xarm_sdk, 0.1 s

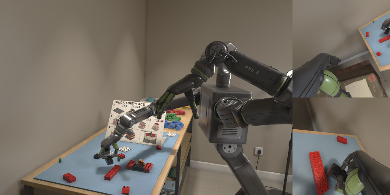R 580 -15 868, 0 -1 -100, 90 44 0, 7, tips 17 31 106, 18 63 108, 6 44 67, -10 42 59, -21 41 54. L 277 403 1228, 0 0 -100, -100 0 0, 96, tips 15 12 123, 21 -106 124, 4 -106 125, -13 -107 122, -28 -104 102. Base. Camera 359 1125 1410, 3 -98 -18, -100 -3 3
right.set_servo_cartesian([580.5, -14.5, 868.3, 179.9, 0.4, 116.1])
right.set_gripper_position(66)
right.move_thumb(17.4, 30.8, 106.4)
right.move_index(17.9, 62.6, 107.8)
right.move_middle(6.3, 43.9, 66.6)
right.move_ring(-9.7, 41.8, 59.2)
right.move_little(-21.5, 40.7, 53.8)
left.set_servo_cartesian([276.7, 403.2, 1227.9, 180.0, -0.1, -90.0])
left.set_gripper_position(850)
left.move_thumb(15.0, 12.0, 123.1)
left.move_index(21.1, -105.7, 124.2)
left.move_middle(4.0, -106.2, 125.3)
left.move_ring(-12.6, -106.9, 121.5)
left.move_little(-28.2, -104.4, 102.2)
base.move(0.0, 0.0, 0.0)

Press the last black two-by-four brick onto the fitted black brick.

right.set_servo_cartesian([551.2, -16.7, 869.9, 180.3, 0.3, 125.4])
right.set_gripper_position(0)
right.move_thumb(18.0, 35.4, 104.3)
right.move_index(18.8, 57.7, 105.6)
right.move_middle(6.4, 43.9, 64.9)
right.move_ring(-10.3, 42.6, 57.3)
right.move_little(-21.4, 41.5, 51.9)
left.set_servo_cartesian([276.8, 403.1, 1227.7, 180.0, -0.1, -90.0])
base.move(0.0, -0.1, 0.0)
